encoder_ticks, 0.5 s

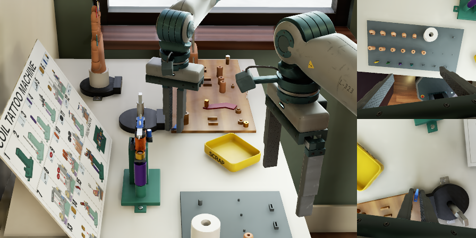R joints 64 46 -80 98 71 -83 -4, 596 -283 20, 0 -1 -100, 83 -56 0, 18. L joints 73 42 -73 118 81 -101 73, 528 195 178, 0 0 -100, 0 -100 0, 128. Torso joints 755. Base. Camera 914 925 767, -23 -83 -50, -97 25 1
2774,2567,1132,3159,2850,1099,2003,18,2877,2527,1222,3392,2973,900,2882,128,755,0,0,2048

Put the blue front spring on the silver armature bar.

2770,2589,1135,3177,2851,1101,2000,18,2877,2527,1222,3392,2973,900,2882,128,755,0,0,2048
